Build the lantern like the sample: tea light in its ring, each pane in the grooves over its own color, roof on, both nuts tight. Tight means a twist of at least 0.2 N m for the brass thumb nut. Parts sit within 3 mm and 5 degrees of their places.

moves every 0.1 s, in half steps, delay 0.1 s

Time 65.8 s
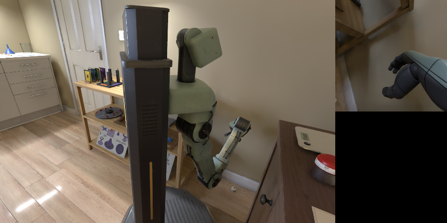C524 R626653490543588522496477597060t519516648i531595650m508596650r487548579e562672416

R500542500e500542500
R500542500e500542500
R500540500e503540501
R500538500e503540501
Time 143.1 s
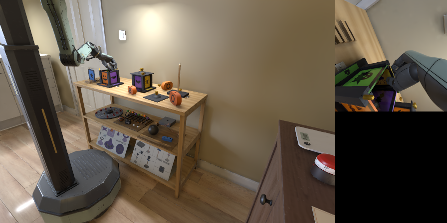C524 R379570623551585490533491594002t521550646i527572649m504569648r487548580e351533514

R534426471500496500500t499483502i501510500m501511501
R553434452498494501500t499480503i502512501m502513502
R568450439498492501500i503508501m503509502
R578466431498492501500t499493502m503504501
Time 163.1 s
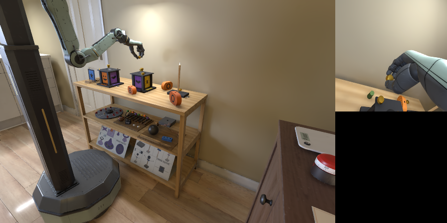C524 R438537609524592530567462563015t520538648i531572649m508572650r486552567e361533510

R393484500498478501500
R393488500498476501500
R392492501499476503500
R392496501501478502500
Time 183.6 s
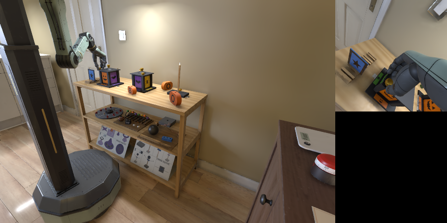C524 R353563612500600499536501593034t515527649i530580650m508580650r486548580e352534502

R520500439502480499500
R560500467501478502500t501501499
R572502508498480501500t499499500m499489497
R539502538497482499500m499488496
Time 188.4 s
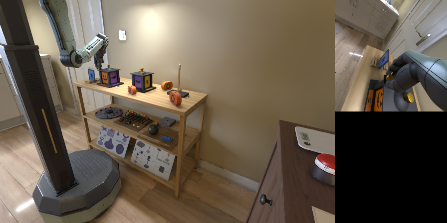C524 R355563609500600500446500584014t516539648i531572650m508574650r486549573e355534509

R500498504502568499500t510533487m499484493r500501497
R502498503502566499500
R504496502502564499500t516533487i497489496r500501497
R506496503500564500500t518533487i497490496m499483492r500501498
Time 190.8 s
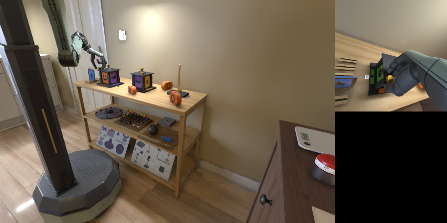C524 R355563609500600500589500546033t520529648i531581650m508581650r487549579e349533512

R499502498498472501500t498503500
R500500500500442500500
R502500499500430500500
R501500497502428499500
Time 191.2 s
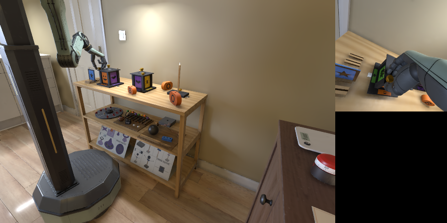C524 R355563609500600499572501570030t520532648i531580650m508581650r487549580e351534507

R499500498503432501500
R500500500501436502500
R500500500500438500500
R500500500502438499500
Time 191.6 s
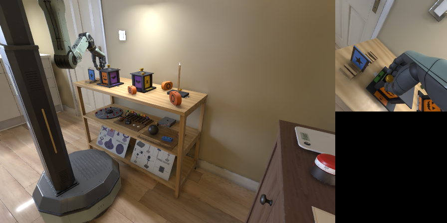C524 R355563609500600499529501596030t519532648i531580650m508581650r487549580e352534499

R502500499503442501500
R502498499501464502500
hold
hold
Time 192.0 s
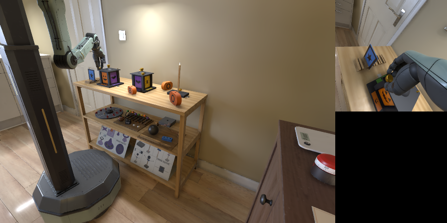C524 R355563609500600500495500600030t519532648i531580650m508581650r487549580e352534498

hold
hold
hold
hold
R499500498
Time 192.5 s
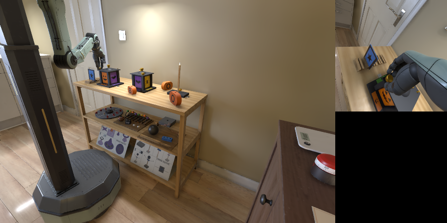C524 R355563609500600500495500600030t519532648i531580650m508581650r487549580e352534499

hold
hold
hold
Rt500502500i500496500m500497500
Rt500504500i500495500m500495500
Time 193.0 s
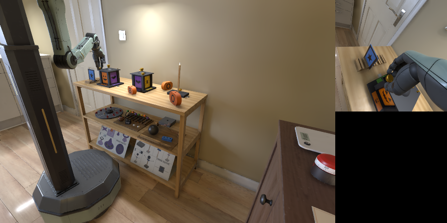C524 R355563609500600500495500600030t519532648i531580650m508581650r487549580e352534498

Ri500495500
Rt500504500i500494500m500495500
Rt500503500i500494500m500495500
Rt500499500i500499499m500495500
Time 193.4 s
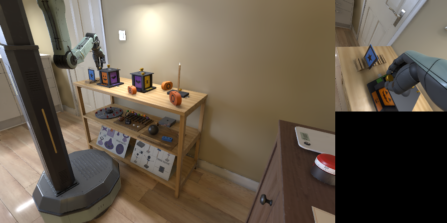C524 R355563609500600500495500600020t520536649i531574651m508575650r487549580e352534498

Rt500505499i499496499m500498499
Rt502519494i498490496m500493496r500500497
Rt503530490i497484495m499488494r500500496
Rt502523493i498487496m499490496
R500498500500514500500t503522493i498487496r500500497
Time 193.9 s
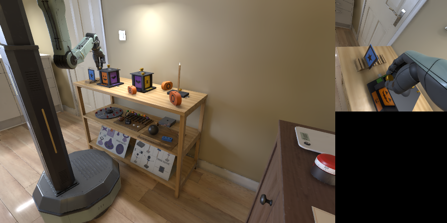C524 R355563609500600500495500600016t519538648i531573650m508573649r487549577e352534498

R500500500500538500500t503523492i498486495m500489495r500500497
R500500500500554500500t504522492m500490495r500500497
R500500500500558500500t505522493i497488496r500500497
R502500499499560498500t507522493m499488495r500501497
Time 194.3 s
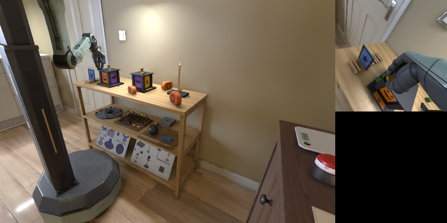C524 R354563609500600500519500598016t516538648i532572650m508574650r487549574e352534497

R502500499499560498500t509523492i497489496m499487494r500501497
R503498501500560500500t510524491i497487495m500487494r500501497
R504498500500560500500t511527490i497486495m500485494r500501497
R503498498500562500500t512530488i497486494m500483492
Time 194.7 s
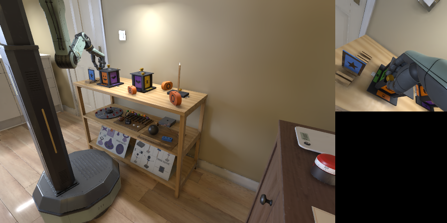C524 R354563609500600500560500580013t514540647i531570649m507574649r487550570e352534501

R505498497498562501500t515530488i497487495r500502499
R507496496497548499500t515531488i497489496
R506496494497524499500t517531488m498481491
Rt520531488i496492496m497480491
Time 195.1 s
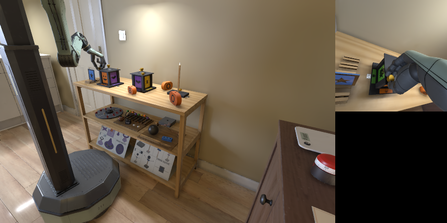C524 R354563610500600501587499550012t510540647i532565648m510576650r487552568e349534511

R508498493498504501500
Rt522531487i496491496
hold
R508496493t512516496i498495498m500489496
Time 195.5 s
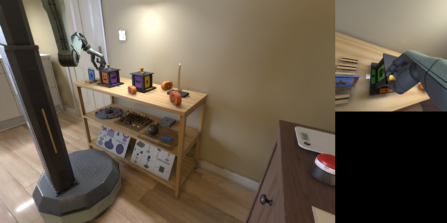C524 R354563610500600501588499548012t510540647i531566648m507576650r487552568e349533512

Rt499500500i500499500m500499500
R508494493t500499500i500501500m501500500
Rt501499500m500501500
R508484490i500501500
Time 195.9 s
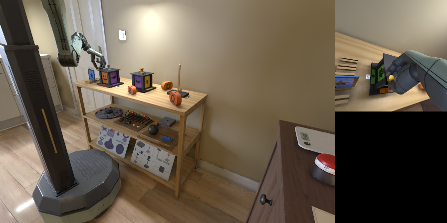C524 R354563610500600501588499547015t508538647i532566649m508577650r487552568e349533512

R509466492t501500499i499501499m499501499
R514452496505502501500t501496500i499502499m500505500r500500501
R525448499519502500500t505492501i499511500m500508500r500498505
R543452498528502497500t507492502i500512501r500497508
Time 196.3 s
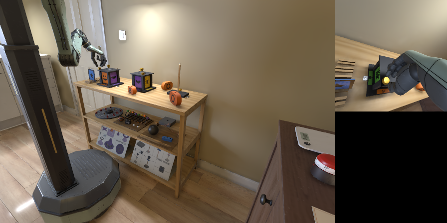C524 R356556609500600502589499546018t510537647i531569648m508579650r487552568e349533513

R560462495534504494500t507495501i500509501m500502500r500497508
R572472497535506493500t505498501i500504501m500499500r500499506
R581482499536506490500m500498500r500499504
R587490502534508487500
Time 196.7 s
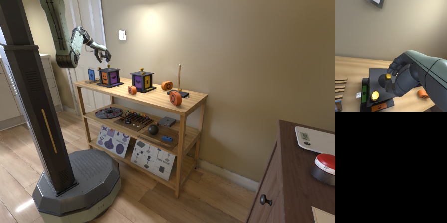C524 R368547609503597526590486541034t518530648i531582650m508584650r487549577e352534501

R594498502532508483500
R602504503527508482500
R603506502522510482500
R605508505514510485500
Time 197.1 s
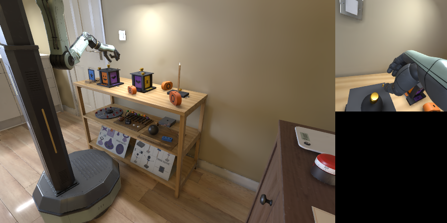C524 R389546611515587546589468531034t519529649i531582650m508583650r487548579e352534490

R606508507506510487500
R606508507503510489500t501500500
R605508505498510489500
R607506500495510491500
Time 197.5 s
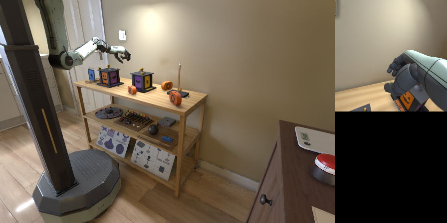C524 R413547612526582551588458523034t519529649i531582650m508583650r487548579e351534492

R607506497496510493500
R607508492496510493500
R607508488496510493500
R606506484496510493500
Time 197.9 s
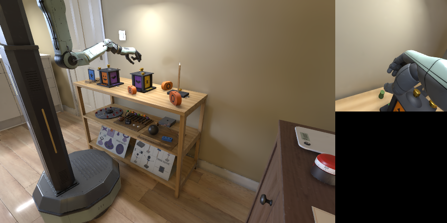C524 R436548612533582546587454518034t520529649i531582650m508583650r487548579e354534501

R606506479496510493500
R604508476494510494500
R602508472494510494500
R603508469495510496500
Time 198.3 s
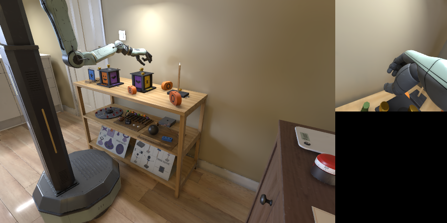C524 R459549607540582541586451514034t520529649i531582650m508583650r487548579e360534509

R602508465495510496500
R603506462492510498500
R601506459490510503500
R600506457487508510500
